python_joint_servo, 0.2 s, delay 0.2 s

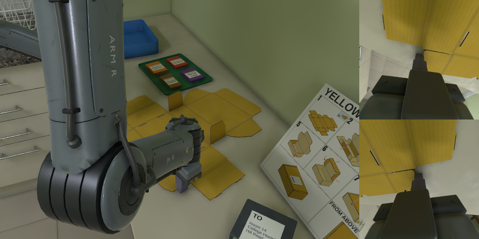R joints -22 22 -27 94 -20 -61 50, 202 -184 812, 0 3 -100, 2 -100 -3, 0. L joints -28 15 -18 95 -9 -63 32, 196 209 812, 0 0 -100, 2 -100 0, 0. Torso joints 671. Base. Camera -103 -579 1461, 47 62 -63, 79 -61 -1
right.servo_j([-0.390, 0.384, -0.465, 1.640, -0.346, -1.071, 0.870])
right.gripper.move(0.000)
left.servo_j([-0.494, 0.263, -0.311, 1.659, -0.157, -1.103, 0.558])
left.gripper.move(0.000)
torso.move(0.671)
base.move(0.000, 0.000, 0.000)

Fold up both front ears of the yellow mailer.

right.servo_j([-0.412, 0.307, -0.052, 1.525, -1.030, -0.649, 1.003])
left.servo_j([-0.491, 0.258, -0.315, 1.654, -0.158, -1.100, 0.558])
left.gripper.move(0.001)
